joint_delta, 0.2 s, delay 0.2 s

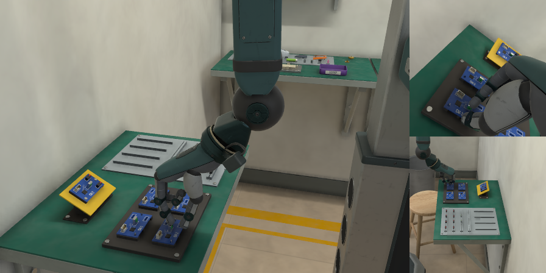R joints 85 56 128 -43 13, 121 -435 36, 14 -3 -99, -9 -100 2, 2, tips 15 33 124, 16 56 124, 7 44 74. Torso joints 755. Base. Camera 627 -261 427, -88 -22 -41, -24 97 0

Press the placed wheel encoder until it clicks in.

R499502497513500507t500500500i497513504m500500500 T499 B500500500
